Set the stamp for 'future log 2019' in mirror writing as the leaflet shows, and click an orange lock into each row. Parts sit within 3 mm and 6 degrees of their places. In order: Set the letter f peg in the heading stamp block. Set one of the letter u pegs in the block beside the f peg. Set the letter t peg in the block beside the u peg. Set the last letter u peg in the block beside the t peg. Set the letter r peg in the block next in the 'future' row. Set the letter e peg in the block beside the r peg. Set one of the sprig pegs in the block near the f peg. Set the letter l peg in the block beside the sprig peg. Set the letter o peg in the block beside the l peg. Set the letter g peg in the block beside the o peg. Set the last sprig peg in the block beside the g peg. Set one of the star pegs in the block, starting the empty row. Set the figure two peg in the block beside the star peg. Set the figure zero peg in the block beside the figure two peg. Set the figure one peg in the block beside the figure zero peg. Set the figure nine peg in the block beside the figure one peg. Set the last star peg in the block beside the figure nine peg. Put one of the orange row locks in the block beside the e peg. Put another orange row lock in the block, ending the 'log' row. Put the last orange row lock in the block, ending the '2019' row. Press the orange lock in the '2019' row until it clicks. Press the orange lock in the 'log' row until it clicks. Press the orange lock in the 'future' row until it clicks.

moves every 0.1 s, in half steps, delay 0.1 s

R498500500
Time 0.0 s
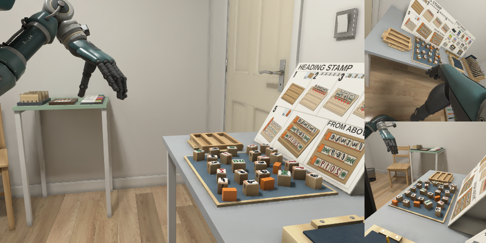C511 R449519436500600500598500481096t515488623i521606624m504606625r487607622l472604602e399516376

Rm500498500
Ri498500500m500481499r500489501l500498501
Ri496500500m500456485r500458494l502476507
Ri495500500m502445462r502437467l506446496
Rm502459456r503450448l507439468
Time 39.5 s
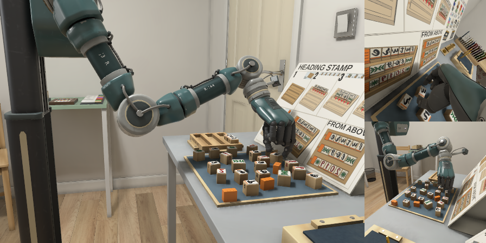C511 R564555427501600502557501418019t515523624i515570626m507543574r490540566l479540559e473531419

hold
hold
hold
Rt500505500i500494500
hold
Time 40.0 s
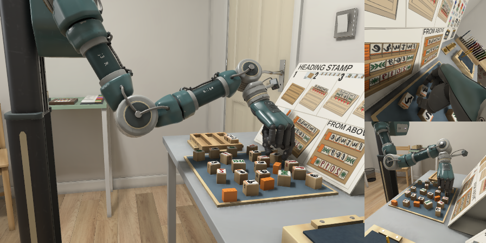C511 R564556427501600502557501418018t515524624i515569626m507543574r490540566l479540559e473531419

Rt500505500i500494500
Rt500504500i500494500
Rt500504499i500494498
Rt501512497i502487496m500500498r500501498l500500498
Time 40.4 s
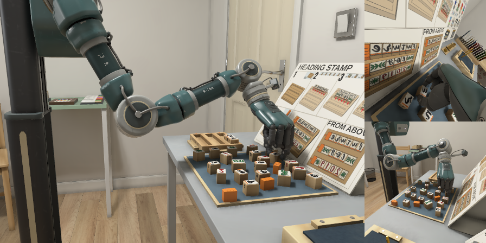C511 R564556427501600502557501418012t515527625i515564626m507543574r490540566l479540559e473531419

Rt502520494i504481493m500500497r500500497
Rt502522493i503480493m500500497l501500497
R498494500t502522493i503479492m500500497r500500497
R498486500m500500497r500500497l501501498
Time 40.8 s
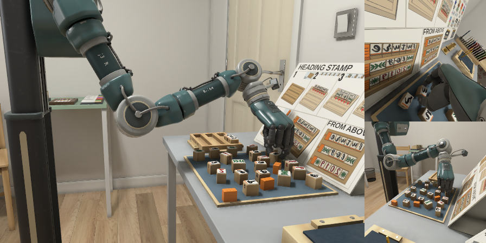C511 R564555427501600502557501418010t515528624i515563625m507544571r490540562l479540556e473531419

R498474502m500500497r500500497l500500498
R498462502m500500497r500500497l500500498
R497458505500498500500
R492462512498494500500m500500497r500501497l500501498
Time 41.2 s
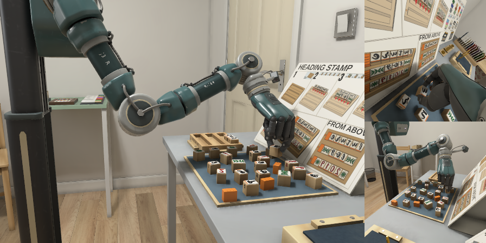C511 R564549427501600502557501418010t515528624i515563625m507544567r491540559l479540554e475530419

R485470527498484498500
R478476543497474496500m500500497l500501498e490504490
R467484561495462497500m500501498r499501499e479510486
R456490578495450495500e471514487
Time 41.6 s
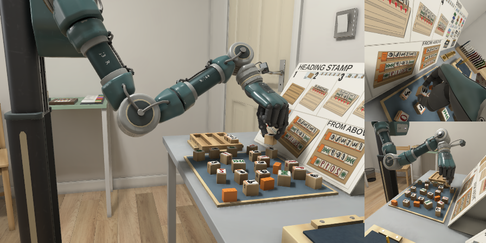C511 R559543436503600500572498430010t515528624i515563625m507544564r490541557l478541552e473531417

R452492587495444493500e467516486
R450494591497442493500m500501499r500502499l500501499e469514486
R450494591497442493500e473510485
R450496591498442492500e475506485
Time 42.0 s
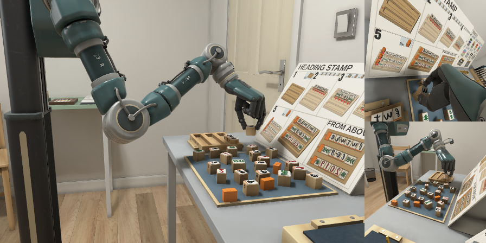C511 R548542457510599498595490471011t515528624i515563625m507546563r490543556l478542551e466534414

R454498586500444492500e479504484
R456504580501448494500
R462510568501454494500
R468516557501464494500
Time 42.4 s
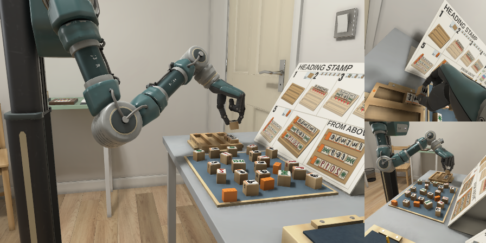C511 R541543472515599502599485504011t515528624i515563625m507546562r490543556l478542551e462535412

R477516541501474496500
R485512525502482498500
R491508514502490500500
hold
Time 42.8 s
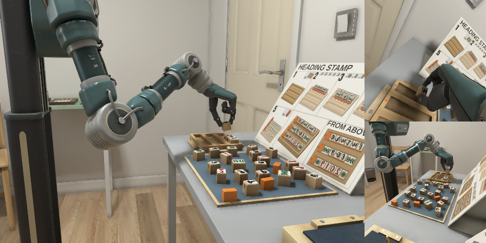C511 R537546478516599505597483518011t515528624i515563625m507546562r490543556l478542551e460535410

hold
R498500502
hold
R498506502
R500516502502500500500
R500522502502498500500
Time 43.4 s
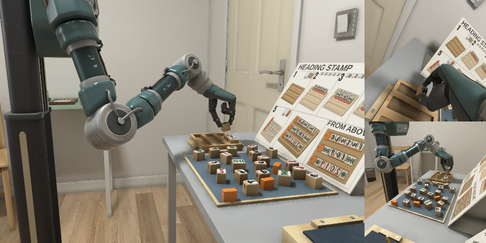C511 R537547479516599506597483518011t515528624i515563625m507546562r490543556l478542551e459536410

R500520502
R498516502
R496514503
R494510501
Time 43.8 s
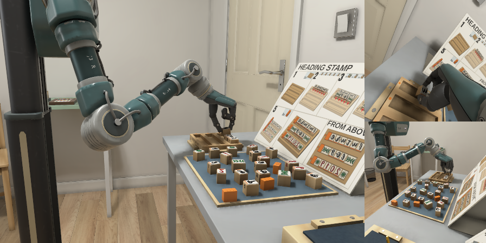C511 R538551479516598506597483519011t515528624i515563625m507546562r490543556l478542551e457536409

R494504499
R498502498499500504500
R504504497497500515500
R506508499494500522500
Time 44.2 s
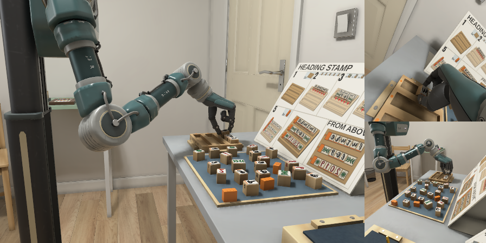C511 R538553478512599505597488519011t515528624i515563625m507546562r490543556l478542551e459536410

R508510498494500522500
R506508497497500515500
R503504495498500509500
R499502496
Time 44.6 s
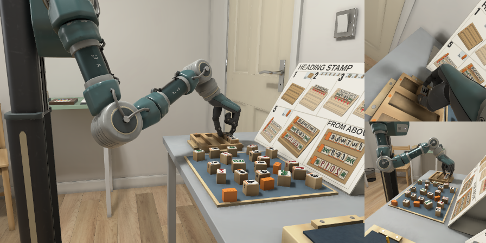C511 R539555477500600502598500519011t515528624i515563625m507546562r490543556l478542551e463534412

R498500500500500500500
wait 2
Rt501511497i502489497
Rt500501500i500499500
Rt500499500i500501500
Rt500499500i500501500
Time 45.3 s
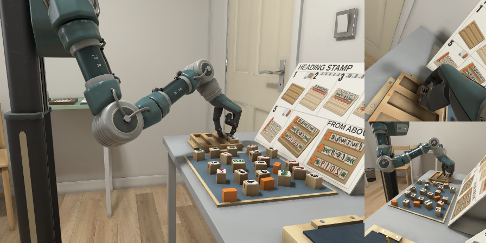C511 R539555477500600503598500519014t515527624i515565626m507546562r490543556l478542551e463534412

Rt500498500i500502500
Rt500498500i500502500
Rt500497500i500503500
Rt500499500
Rm500499504r500499502l500499501
Rm500498507r500498506l501498505
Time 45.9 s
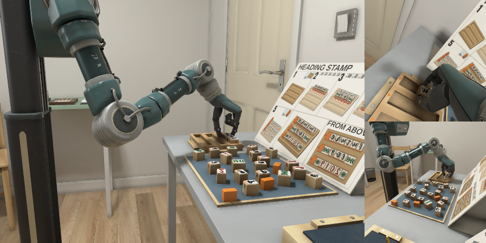C511 R539555477500600503598500519018t515524624i515569626m507545563r490543556l478542551e463534412

R498498500m500498507r500499504l500498504
R498494500m499499507r500497504l501498504
R498490502r500498504l501498503
R498486502l501499503
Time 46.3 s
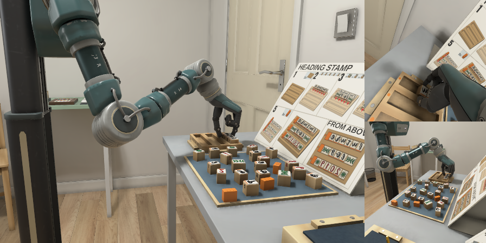C511 R539554477500600503598500519017t515524624i515569626m506543572r490540561l478539556e463534412

R498480502m500501502
R498472500r500500502l500500501e516492497
R500470498500502500500l500500501
R503474493500508500500r500501501
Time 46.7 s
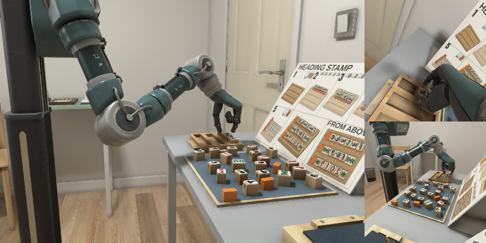C511 R539549477500600503598500519017t515524624i515569626m506544574r490539565l479538558e466533412

R511478484500518500500r500501501l500501501
R519482472500530500500
R528488458498542500500
R536494446498554500500
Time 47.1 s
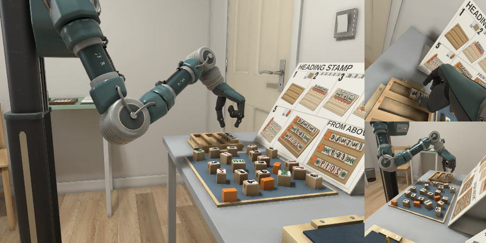C511 R542545472500600503600500502017t515524624i515569626m506544574r490540566l479539559e468533415

R541496439498562498500
R543498437498566498500
R543498437498566500500
R542498435498566500500
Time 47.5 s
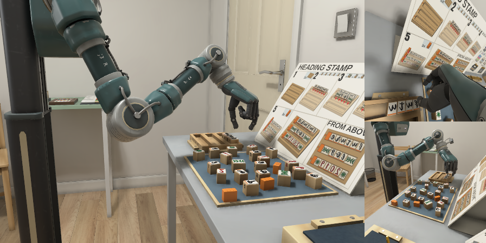C511 R551545459501600502590501457017t515524624i515569626m506544574r490540566l479539559e471532421

R541500437498562498500e533484522
R538506444498558498500e532482520
R533510451498550498500e530484519
R525512461500540500500
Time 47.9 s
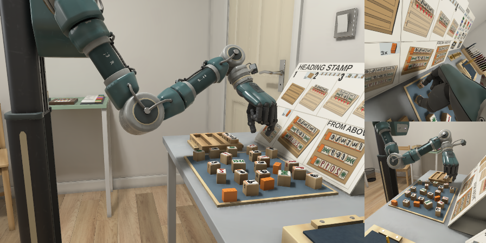C511 R561546444501600502560500420017t515524624i515569626m506544574r490540566l479539559e477529425

R517512472500530500500
R511510484498520498500
R504506491498510498500
hold
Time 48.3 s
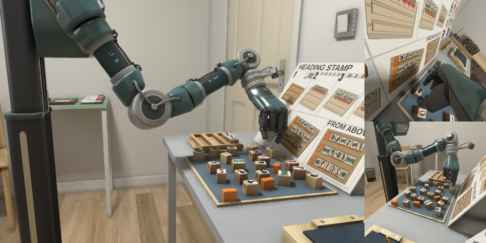C511 R564549440502600501546500411017t515524624i515569626m506544574r490540566l479539559e480528428

R498500500500500500500
hold
R498498502
R498502502500498500500t500499500i500501500
R498512502500496500500
